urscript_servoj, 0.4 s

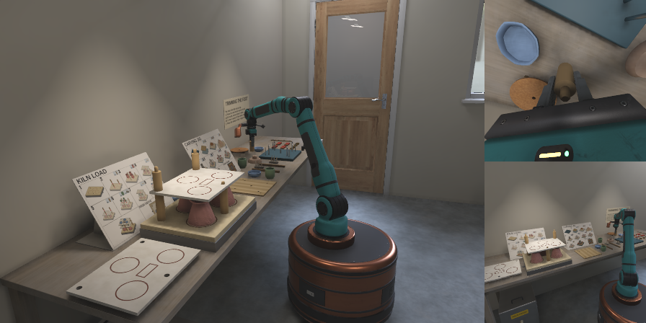R joints 59 24 81 0 74 -72, 482 -714 78, 0 0 -100, -21 98 0, 33. Base. Camera 533 1759 648, 1 -96 -27, -100 0 -3
servoj([1.0381, 0.4166, 1.4172, 0.0026, 1.2983, -1.2550])
rq_move(178)
set_base([0.000, 0.000, 0.0000])

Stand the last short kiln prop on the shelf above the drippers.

servoj([0.9651, 0.2792, 1.5361, 0.0018, 1.3179, -1.1824])
rq_move(255)
set_base([0.000, 0.000, -0.0003])
